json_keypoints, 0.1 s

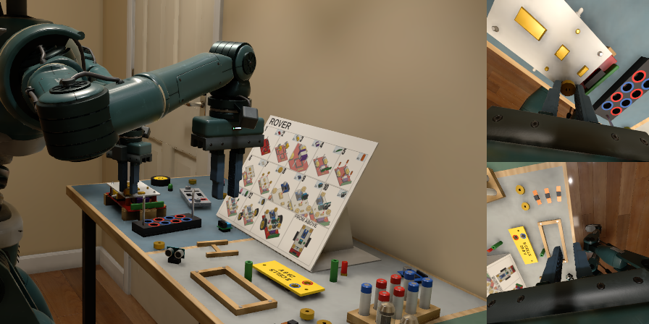R 279 -420 220, 0 0 -100, -100 -10 0, 19. L 316 173 76, 0 0 -100, 49 -87 0, 24. Base. Camera -180 -1287 471, 48 85 -20, 87 -48 5
{"right": {"points": [278.9, -420.7, 340.3, 298.7, -418.4, 220.3, 259.4, -422.2, 220.3]}, "left": {"points": [316.8, 173.7, 196.3, 327.1, 154.5, 76.3, 305.7, 192.5, 76.3]}, "base": [0.0, 0.0, 0.000]}

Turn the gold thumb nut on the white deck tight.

{"right": {"points": [279.2, -420.7, 340.4, 299.1, -418.4, 220.4, 259.8, -422.2, 220.4]}, "left": {"points": [317.8, 174.5, 195.4, 317.1, 157.9, 75.4, 317.5, 191.2, 75.4]}, "base": [0.1, 0.0, 0.000]}
